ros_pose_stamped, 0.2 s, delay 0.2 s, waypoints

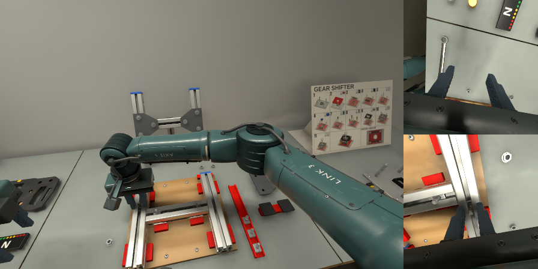R 439 112 915, 0 0 -100, 0 100 0, 22. L 349 336 993, 0 0 -100, 100 0 0, 58. Base. Camera 115 -16 1381, 79 -15 -59, -18 -98 0
right_pose: {position: {x: 0.4388, y: 0.1121, z: 0.9146}, orientation: {x: -0.001, y: 1.000, z: 0.001, w: 0.001}}
right_gripper: {position: 0.0220}
left_pose: {position: {x: 0.3487, y: 0.3357, z: 0.9925}, orientation: {x: -0.707, y: -0.707, z: -0.001, w: 0.000}}
left_gripper: {position: 0.0578}
base: {forward: 0.0000, left: 0.0000, turn_left: 0.000}

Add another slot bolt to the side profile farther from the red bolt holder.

right_pose: {position: {x: 0.4333, y: 0.0826, z: 0.9546}, orientation: {x: 0.003, y: 1.000, z: 0.000, w: 0.002}}
right_gripper: {position: 0.0247}
left_pose: {position: {x: 0.3482, y: 0.3360, z: 0.9927}, orientation: {x: -0.707, y: -0.707, z: -0.001, w: 0.002}}
base: {forward: -0.0004, left: 0.0002, turn_left: 0.000}
